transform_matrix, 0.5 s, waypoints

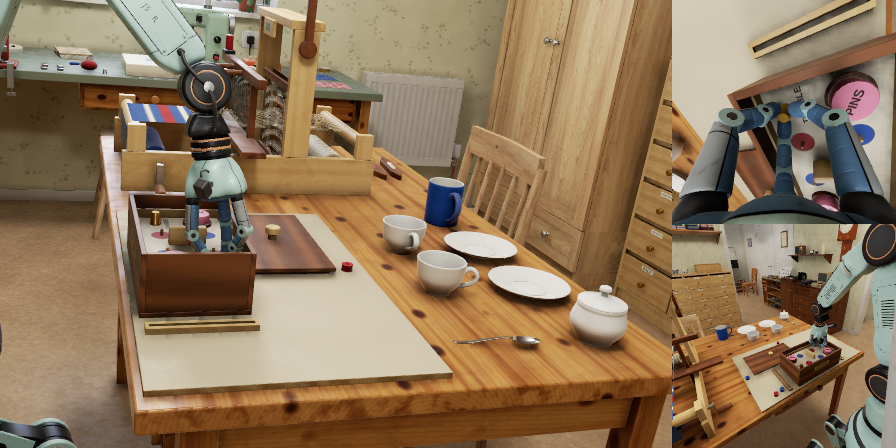R 344 -165 90, 11 -22 -97, -49 84 -24, 12, tips 0 -13 145, 12 7 146, -13 8 146. Base. Camera -51 -1200 524, 47 83 -31, 88 -45 12
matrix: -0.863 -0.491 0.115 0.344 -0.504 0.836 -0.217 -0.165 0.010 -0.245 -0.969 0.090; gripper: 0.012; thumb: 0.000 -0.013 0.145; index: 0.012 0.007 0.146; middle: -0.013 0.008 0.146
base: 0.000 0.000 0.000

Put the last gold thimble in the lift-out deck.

matrix: -0.864 -0.491 0.114 0.344 -0.504 0.837 -0.216 -0.165 0.010 -0.244 -0.970 0.089; gripper: 0.019; thumb: 0.000 -0.018 0.146; index: 0.016 0.010 0.146; middle: -0.016 0.010 0.146
base: 0.000 0.001 0.000
